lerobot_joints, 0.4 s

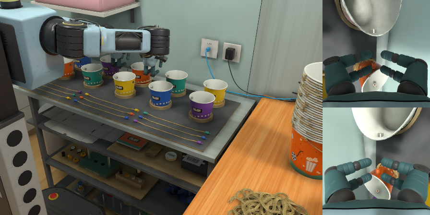R joints 82 39 -101 87 -128 52 62, 639 -181 107, 57 3 -82, -82 -3 -58, 16, tips 19 -16 109, 19 16 109, -19 17 109, -19 -17 109. L joints 76 10 -94 70 -135 66 73, 636 12 107, 58 2 -81, 81 1 58, 15, tips 19 16 109, 19 -15 109, -19 -16 109, -19 16 109. Torso joints 648. Base. Camera -575 -930 707, 75 44 -50, 52 -86 1
{"right_j1.pos": 81.6, "right_j2.pos": 39.4, "right_j3.pos": -100.7, "right_j4.pos": 87.0, "right_j5.pos": -127.9, "right_j6.pos": 52.3, "right_j7.pos": 62.0, "right_grip.pos": 14, "right_thumb_x.pos": 18.6, "right_thumb_y.pos": -15.8, "right_thumb_z.pos": 108.9, "right_index_x.pos": 18.6, "right_index_y.pos": 16.1, "right_index_z.pos": 108.7, "right_middle_x.pos": -18.6, "right_middle_y.pos": 16.9, "right_middle_z.pos": 108.6, "right_ring_x.pos": -18.6, "right_ring_y.pos": -17.1, "right_ring_z.pos": 108.7, "left_j1.pos": 76.5, "left_j2.pos": 9.8, "left_j3.pos": -94.2, "left_j4.pos": 69.6, "left_j5.pos": -135.3, "left_j6.pos": 66.2, "left_j7.pos": 72.9, "left_grip.pos": 13, "left_thumb_x.pos": 18.6, "left_thumb_y.pos": 15.6, "left_thumb_z.pos": 109.3, "left_index_x.pos": 18.6, "left_index_y.pos": -15.4, "left_index_z.pos": 108.8, "left_middle_x.pos": -18.6, "left_middle_y.pos": -15.8, "left_middle_z.pos": 108.8, "left_ring_x.pos": -18.6, "left_ring_y.pos": 16.2, "left_ring_z.pos": 109.3, "t1.pos": 647.6, "forward.pos": 0.0, "left.pos": 0.0, "turn_left.pos": 0.0}

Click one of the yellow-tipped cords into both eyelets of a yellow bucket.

{"right_j1.pos": 86.7, "right_j2.pos": 57.7, "right_j3.pos": -104.9, "right_j4.pos": 118.9, "right_j5.pos": -138.2, "right_j6.pos": 59.9, "right_j7.pos": 58.5, "right_grip.pos": 14, "right_thumb_x.pos": 18.6, "right_thumb_y.pos": -16.1, "right_thumb_z.pos": 109.3, "right_index_x.pos": 18.6, "right_index_y.pos": 15.1, "right_index_z.pos": 109.3, "right_middle_x.pos": -18.6, "right_middle_y.pos": 16.0, "right_middle_z.pos": 109.1, "right_ring_x.pos": -18.6, "right_ring_y.pos": -15.3, "right_ring_z.pos": 109.2, "left_j1.pos": 81.8, "left_j2.pos": 24.9, "left_j3.pos": -99.2, "left_j4.pos": 105.6, "left_j5.pos": -140.0, "left_j6.pos": 75.1, "left_j7.pos": 72.2, "left_grip.pos": 13, "left_thumb_x.pos": 18.6, "left_thumb_y.pos": 15.7, "left_thumb_z.pos": 109.2, "left_index_x.pos": 18.6, "left_index_y.pos": -14.7, "left_index_z.pos": 108.8, "left_middle_x.pos": -18.6, "left_middle_y.pos": -15.6, "left_middle_z.pos": 108.9, "left_ring_x.pos": -18.6, "left_ring_y.pos": 15.4, "left_ring_z.pos": 108.8, "t1.pos": 646.9, "forward.pos": -0.2, "left.pos": 0.0, "turn_left.pos": 0.0}
